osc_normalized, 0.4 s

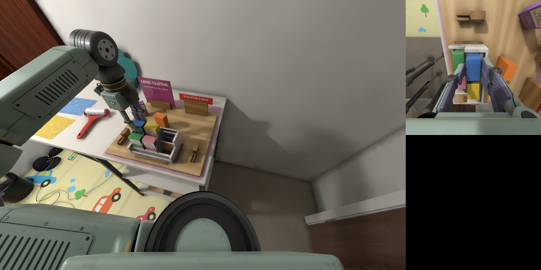R 589 245 139, 0 -1 -100, 97 -25 0, 35. Base. Camera 232 0 501, 63 0 -78, 0 -100 0

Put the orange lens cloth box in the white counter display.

[0.018, -0.009, 0.289, -0.001, 0.000, -0.157, 0.31, 0.000, 0.000, 0.000]
